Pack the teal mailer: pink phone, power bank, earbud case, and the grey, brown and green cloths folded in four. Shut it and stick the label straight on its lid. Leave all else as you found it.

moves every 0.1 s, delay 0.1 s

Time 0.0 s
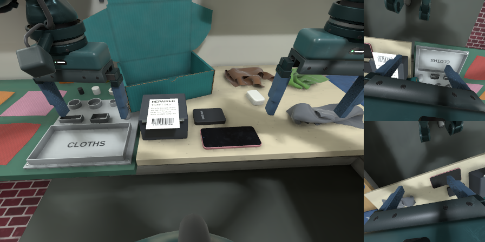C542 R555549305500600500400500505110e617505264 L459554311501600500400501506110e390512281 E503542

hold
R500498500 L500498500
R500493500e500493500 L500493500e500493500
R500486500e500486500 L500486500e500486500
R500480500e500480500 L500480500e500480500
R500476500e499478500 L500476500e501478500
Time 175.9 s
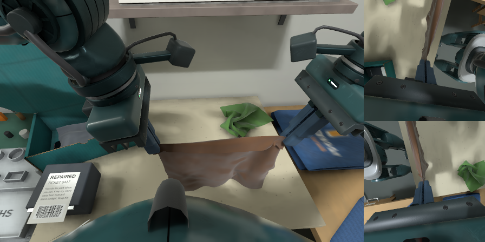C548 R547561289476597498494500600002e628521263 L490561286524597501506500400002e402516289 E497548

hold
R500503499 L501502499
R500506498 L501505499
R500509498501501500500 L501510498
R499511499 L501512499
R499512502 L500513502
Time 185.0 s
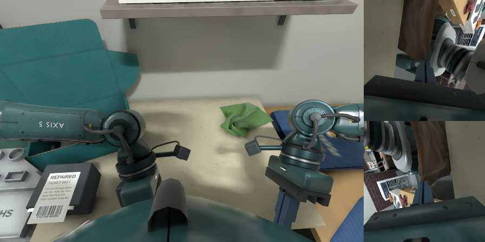C548 R548596262480571432495568573002e625535272 L492596259528571435504432427002e402550290 E497548

R499509516504500500500 L499510516504500500500
R499510517504500500500 L499510516504500500500
R499510517504500500500 L499510516504500500500
R499509516504500500500 L499509516504500501500
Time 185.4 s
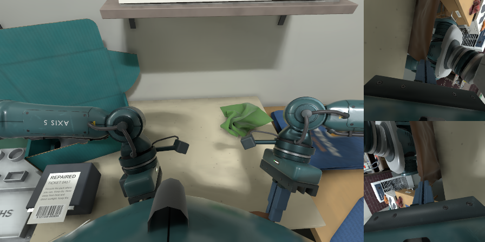C548 R548600269480574436495564577002e624536275 L492600266528574439504436424002e402550290 E497548

R499509517504500500500 L499509517504500501500
R499509517504500500500 L499509517504500500500
R499507517505500500500 L499508517504500500500
R500506517505501500500 L498506517505500500500
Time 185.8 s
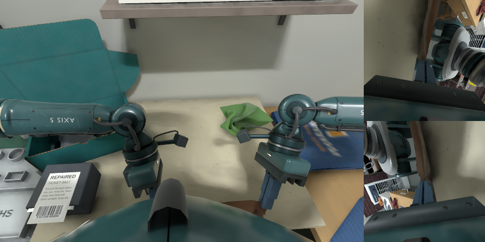C548 R547604276480578441495559580002e622536277 L491604273528578443505440420002e403550291 E497548

R500505518505501501500 L499504518505500500500
R499504518504500501500e496496507 L499503518505500500500
R498502519505500500500 L499503519505500501500
R499501519505500500500 L499502519505500501500
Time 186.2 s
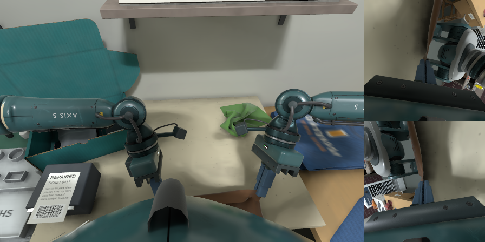C548 R547605284479582446495554584002e620535279 L491605280527582449505446416002e403549291 E497548

R499501519505500500500 L499502519505500500500
R499502519505500500500 L499501519505500500500
R499502519505500500500 L498502520505500500500
R499502519505500500500 L499502519505500501500
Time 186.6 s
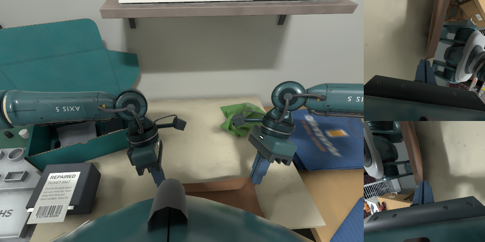C548 R546606292479585452495548588002e619535281 L490606288527585455505452412002e404548292 E497548

R499501519505500501500 L499502519505500501500
R499501519505500501500 L499501519505500500500
R499502520505500500500 L499501519505500500500
R499502519505500500500 L499501519505500500500
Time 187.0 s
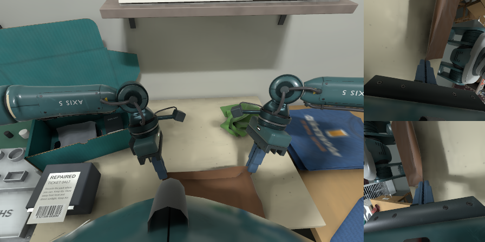C548 R546606300478588458495542591002e617535283 L490606296527588461505458409002e405547293 E497548

R499501519505500500500 L499502520505500500500
R499501519506500500500 L499502520505500500500e504495503
R499501520506500500500 L499502519505500501500
R499501519505500501500 L498501519505500501500
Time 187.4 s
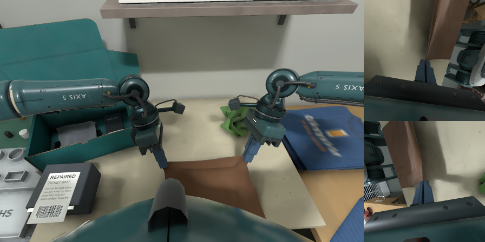C548 R546607308478591465495535594002e616534285 L489607304526591467505465407002e406545294 E497548

R499502519505500501500 L499501519505500500500
R499502519505500500500 L499501519505500500500
R499501519505500500500e495496505 L499501519505500500500
R498501519505500500500 L499501519505500500500
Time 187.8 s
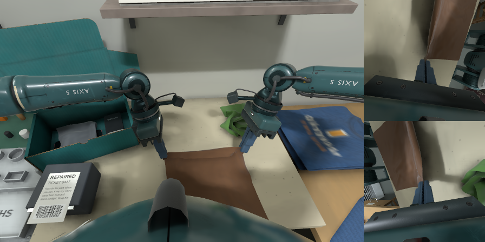C548 R545608315478593471494529596002e614535287 L489608311526593473505470405002e407545294 E497548

R499501519505500500500 L499501519505499500500
R499501519505500500500 L498502519505500500500
R499501515504500500500 L499501515504500500500
R499501510503500500500 L500501509503500501500
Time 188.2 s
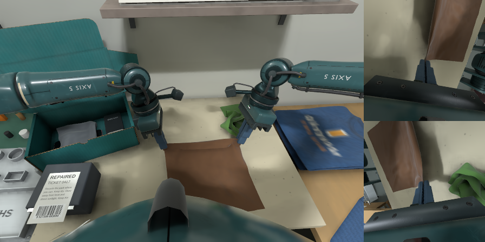C548 R545608323478595477494522597002e612534289 L488608319526594479505477403002e408544295 E497548

L500500505
hold
R500500500
hold
L500500499
R501499498501500500500 L501499497501500500500
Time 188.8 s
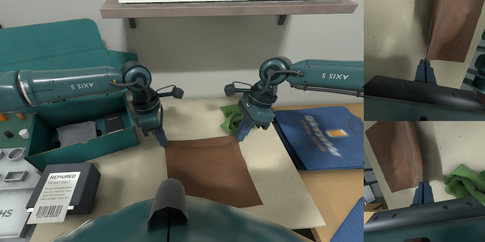C548 R544608324478595479494521598002e611534289 L488608321525595481506479402002e409544296 E497548

R502497495502500500500 L502498494502499500500
R504496492504499499500 L503496490504499501500
R504495490505498499500 L504494487505499502500
R504494489506498499500 L505493486506499503500
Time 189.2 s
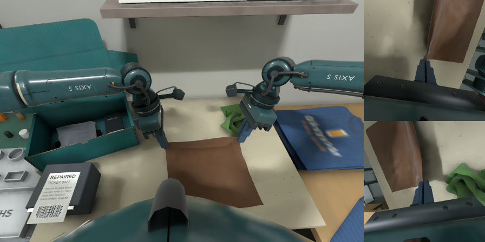C548 R546607322479596482493517598002e614533286 L489607318525596485507483402002e408542295 E497548

R504494489506498499500 L505493485506498503500
R504494490506498498500 L505494485506498503500
R504495489505498498500 L505494486505498502500
R504495489505498499500 L505494486505499502500
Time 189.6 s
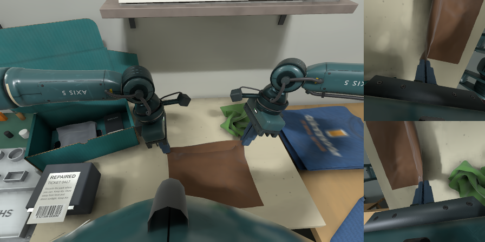C548 R547604318481598490491508599002e618531282 L491604312521598494510492401002e408539296 E497548

R504495489505498499500 L505495486505499502500
R504497489505499499500 L504497486504499502500e506490503
R503500488503499498500e506497492 L503500486503499502500e506493502
R503504487502499498500e503497495 L503503486502500502500
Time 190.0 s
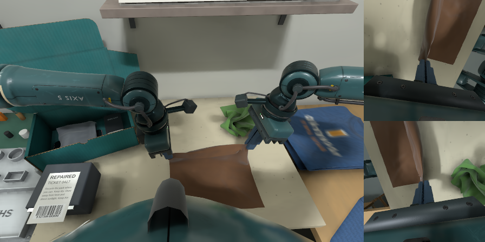C548 R549603313482598497489501599002e622531278 L493602306518598500512498401002e410536297 E497548

R502506487501499498500 L502505486501500502500
R502508487500500498500 L502507486500500502500
R502508486500500498500 L502508486499500502500
R502508486500500498500 L502508486500500502500
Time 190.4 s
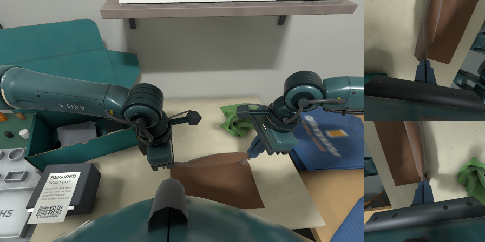C548 R549606307485599498488501599002e623531276 L494605300515599502512500401002e412537298 E497548

R501508486500500498500 L501508487500500502500
R501508486500500498500 L501508486500500502500
R502508487501500498500 L502508486499500502500
R502508486501500498500 L502508486500500502500
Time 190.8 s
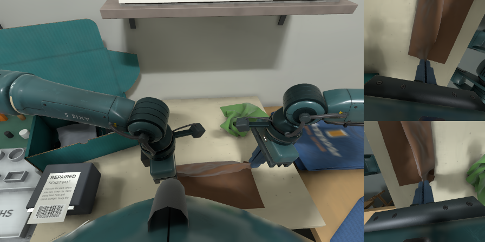C548 R550609301488599498488501599002e623533275 L495608294512599501512500401002e415539299 E497548

R502508486500500498500 L502508487500500502500
R502508486500500498500 L502508486500500502500
R502508487500500498500 L502508486500500502500
R502508487500500498500 L501507486500500502500
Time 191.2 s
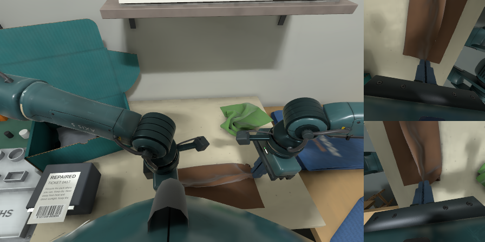C548 R551612296491600499488500599002e624534274 L496612288509600501512500401002e418541300 E497548

R501508486500500498500 L501507487499500502500
R501508487 L502508488499500502500
R501507489500500498500 L502508489500500502500
R501507492501500498500 L501507491500500502500
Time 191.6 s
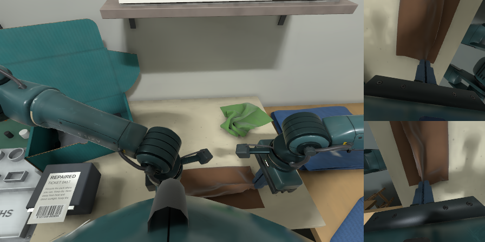C548 R551615290493600499488501599002e624536274 L497615283507600500512500401002e422543301 E497548

R500507495501500498500 L500506495
R500506499500500498500 L500506500500500502500
R500506503500500498500 L500506503
R500506504 L500506504500500502500
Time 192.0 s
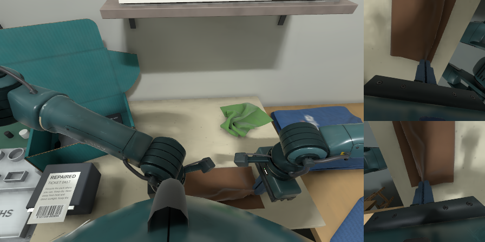C548 R552618289496600499488500599002e623537276 L497618281504600501512500401002e424545301 E497548

R500505504500500498500 L499506503
R500505504 L499505503500500502500
R499505504500500498500 L499505504
R499505503 L500504503499500502500
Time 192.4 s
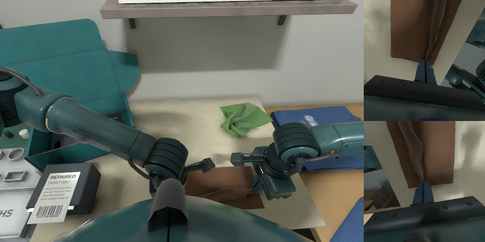C548 R551620290498600499488501599002e621538279 L496620283502600500512500401002e425546301 E497548

R500503503501500499500e496498505 L500503502
L500502501
L500501501
hold
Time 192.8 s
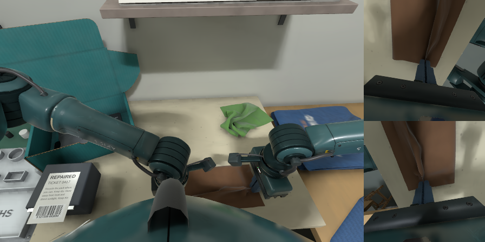C548 R551621291500600500488500599002e620537280 L496621284500600499512499401002e426546301 E497548

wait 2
R500501500
L500501500
R500501500
R500501500
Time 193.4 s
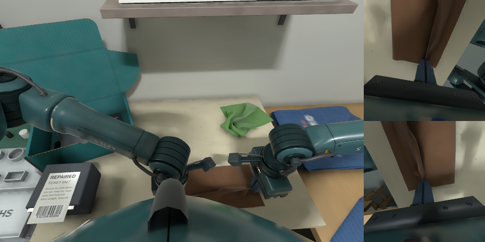C548 R551621291500600500488500599002e620537280 L496621284500600500512500401002e425546301 E497548

R500502500 L500501500
R500502499500500500510 L500501500500500500510
R500501499500500500506 L500500499500500500506
R500500498500500500504 L500499498500500500507
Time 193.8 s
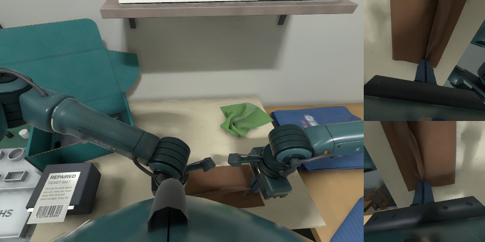C548 R551622291500600500488500599006e620538280 L496621284500600500512500401002e425546301 E497548

R500501498 L500500498
R500501497500500500508 L501501498500500500510
R500501497
R501501497500500500504 L500501498500500500507
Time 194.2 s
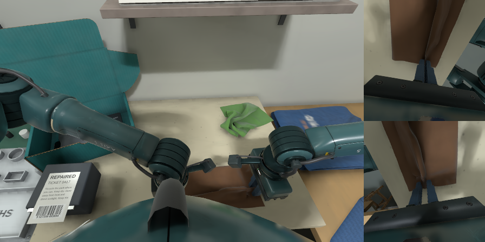C548 R551622290500600500488500599014e620538280 L497621283500600500512499401012e426547301 E497548

L500501498
R501501498500500500504 L500501498500500500504
R501501497 L500502498
R500501497499500500505 L500501498500500500503
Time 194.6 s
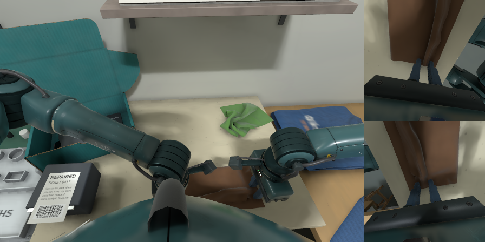C548 R552622289499600500488500599022e621538279 L497622282500600500512500401019e426547301 E497548

R500501497 L500501498
R500501497500500500504 L500501498500500500503
R501501497 L500501498
R501501497 L500501498
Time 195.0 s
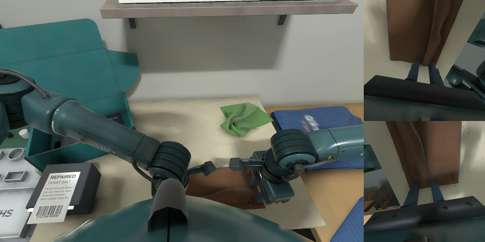C548 R551622288499600500488500599030e621538279 L497622281501600500512500401025e426547301 E497548

hold
hold
hold
R500496500 L501496500
R500491500 L501491500
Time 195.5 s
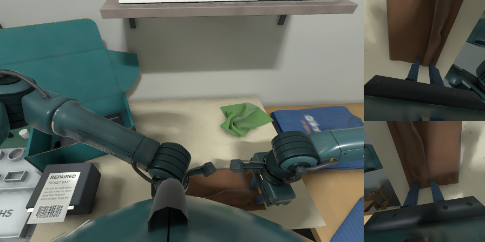C548 R552622287499600500488500599030e621538278 L497622281500600500512500401025e426547301 E497548

R501484501500499499500 L501485500500502500500
R502481501500498499500 L501482500500503501525
R505482503500497500500 L502483501501507501500
R509486505500495500500 L505486502500511500500
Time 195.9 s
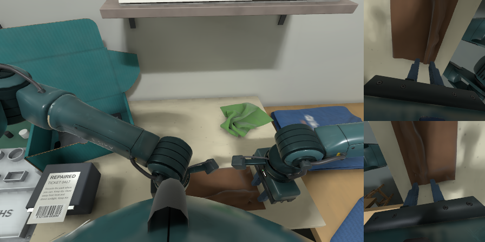C548 R552615288500600500486500599030e623535276 L497615281500600500509500400029e427543302 E497548

R512488507500493500500 L507489502500515500500
R513490508500492500500 L507492503500517500500
R514491508500492500500 L507493502500518500500
R514492508499492500500 L507493503500517500500
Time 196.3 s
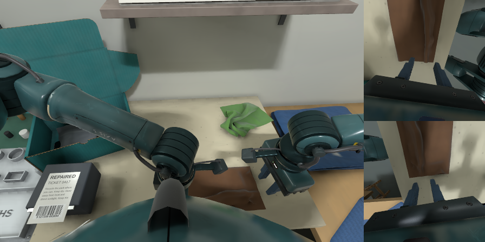C548 R557611291500600500476500597030e626533270 L499611282500600500487500401050e429540303 E497548

R514492509500492500500 L507492503500517500500
R514492508500492500500 L507493503500518500500
R514491508500492499500 L508493503500518500500
R514491508500492499500 L508493502500518501500
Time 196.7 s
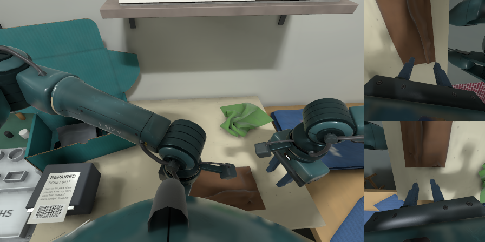C548 R562608294500600500466500594030e629533265 L502608283500600500465500406050e431538303 E497548

R513492509500492500500 L508494503500518501500
R512493509500491500503 L509496503499518500500
R512494509500491500500 L510498504499517500500
R512495509500490500500 L511499504500517500500
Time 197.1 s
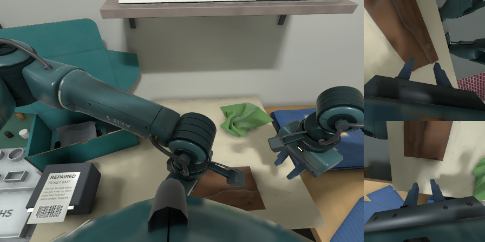C548 R568604298500600500453500589033e631532260 L506606284500600500439500420050e436536304 E497548

R511496510500490500500 L512500504500518500500
R510497510500489500500 L513501504500518500500
R510497511500489500500 L514503504500517500500
R510497511500489500500 L514503504500517500500
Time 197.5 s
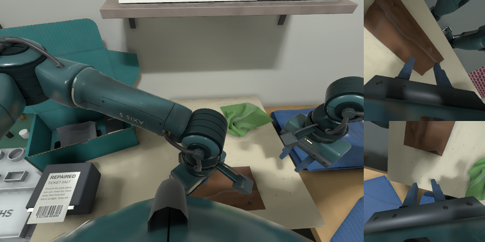C548 R573602302500600500441500580033e632532258 L511606286500600500421500438050e441536304 E497548

R510497511500489500500 L514503504500518500500
R509497510500489500500 L514503505500518500500
R510497511500489500500 L513503505500518500500
R510497511500489500500 L513503505500518500500
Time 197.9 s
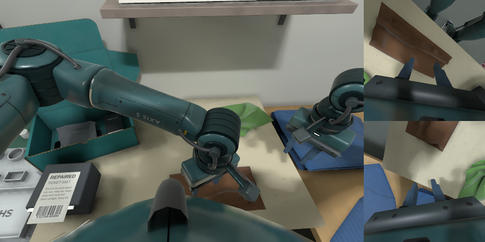C548 R577601306500600500428500570033e632532257 L517607288500600500408500461050e446536304 E497548

R510497511500489500500 L514503505500517500500
R509497510500489499500e498495503 L514503505500517500500
R508498508500491499500 L511502504500514500500
R506498506500494500500 L508501503500510500500
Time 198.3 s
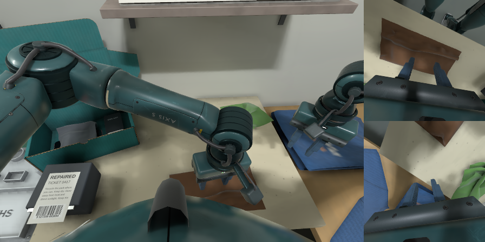C548 R581600311501600500418500558033e632531258 L523608290499600500401500485050e451537304 E497548

R503500503500497500500 L504501501500505500500
R501500501500499500500
hold
hold
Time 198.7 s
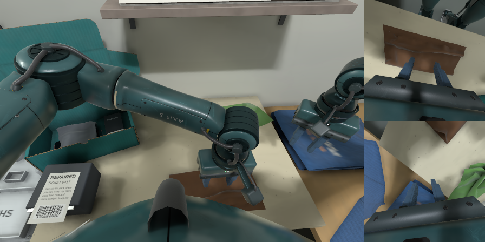C548 R582600312500600500416500554033e632531258 L524609290499600500400499491050e452537304 E497548

L500504501
L501508502
L501514502
L501517503500500499500
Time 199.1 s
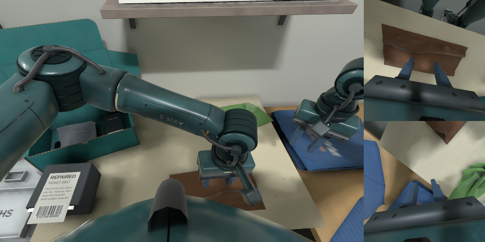C548 R582600312500600500416500554033e632531258 L525612291500600500400500491050e453539304 E497548

L500517503
L500515502
L500512501
L500510501
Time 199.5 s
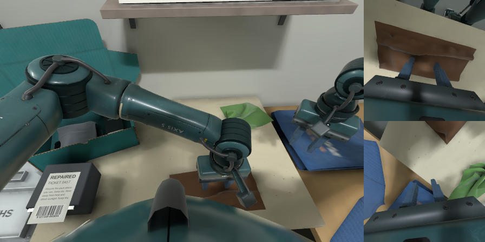C548 R582600312500600500416500554033e632531258 L525618292500600500400500491050e453543303 E497548

L500508500
L500506500
hold
hold
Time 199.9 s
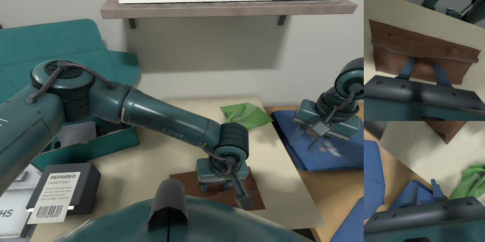C548 R582600312500600500416500554033e632531258 L525621292500600500400500491050e453544303 E497548

hold
L500500500
L500502500
L500503500
L500503499
L500503500
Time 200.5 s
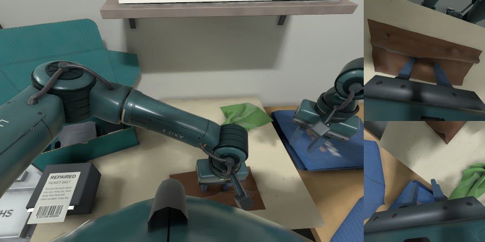C548 R582600312500600500416500554033e632531258 L525622292500600500400500491050e453545303 E497548

L500503500
L500504500499501500493
hold
hold
L499503500
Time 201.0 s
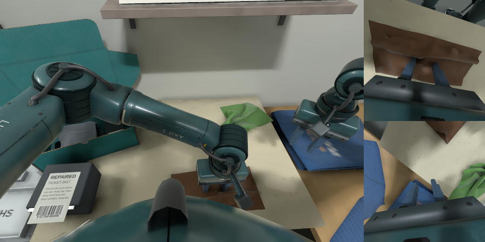C548 R582600312500600500416500554033e632531258 L525622292501600500400501492043e453545303 E497548

L499503500500499501493
hold
L499503500500500500500
hold
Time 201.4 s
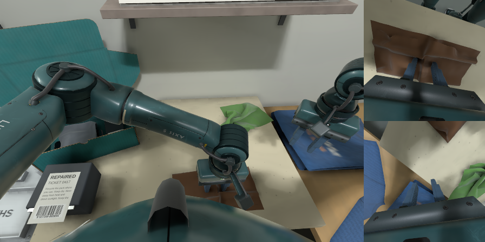C548 R582600312500600500416500554033e632531258 L525622292500600500400500491037e453545303 E497548

L499503500500500500494
hold
hold
hold
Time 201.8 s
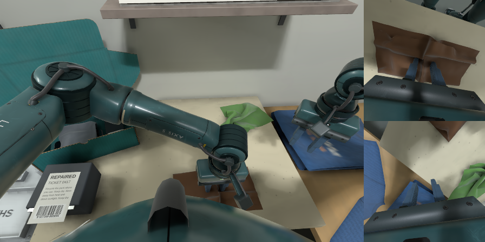C548 R582600312500600500416500554033e632531258 L525622292501600500400501492031e453545303 E497548

L499502500500500501493
hold
L500503500
hold
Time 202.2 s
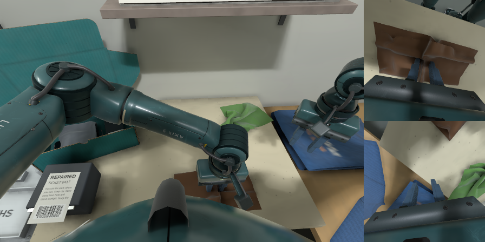C548 R582600312500600500416500554033e632531258 L525622292500600500400500492024e453545303 E497548

L499503500500500500494
hold
L499503500
hold
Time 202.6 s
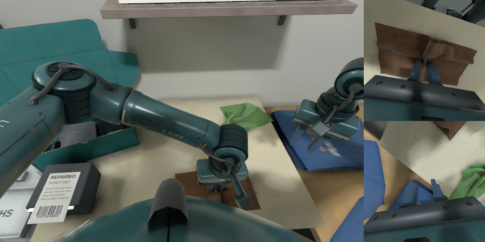C548 R582600312500600500416500554033e632531258 L525622292501600500400501492019e453545303 E497548

L499503500500500500493
hold
hold
hold
L499503500500499501495
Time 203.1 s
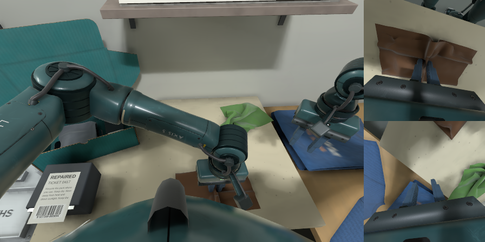C548 R582600312500600500416500554033e632531258 L525622292501600500400501492013e453545303 E497548

hold
L499503500500500500497
hold
hold
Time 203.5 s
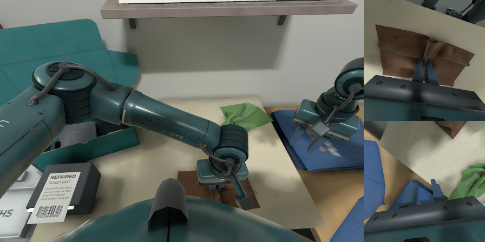C548 R582600312500600500416500554033e632531258 L525622292501600500400501492007e453545303 E497548

hold
L499503500499500501497
hold
hold
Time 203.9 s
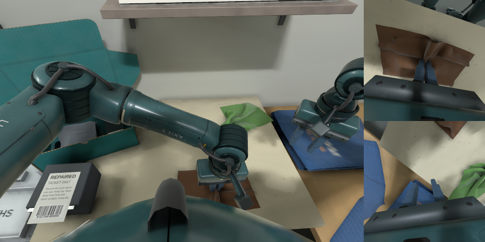C548 R582600312500600500416500554033e632531258 L525622292501600500400501492003e453545303 E497548

hold
hold
L500498500500500500497
L500495500
L500490500
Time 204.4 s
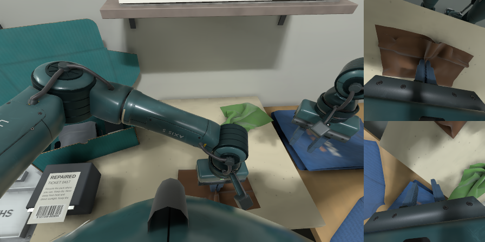C548 R582600312500600500416500554033e632531258 L525621292501600500400501492003e453544303 E497548

L500485500
L500483500
L500483500
L500483500500499501500
